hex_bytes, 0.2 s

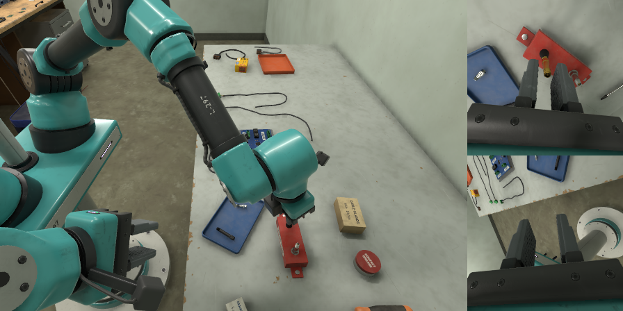R -131 354 184, 40 70 59, -5 66 -75, 30. L 131 475 313, 22 97 11, 49 -1 -87, 19. Camera 565, 1 70 72, 100 -2 0

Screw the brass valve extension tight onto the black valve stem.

800800800800800800AF780883E8039598072D0CB2
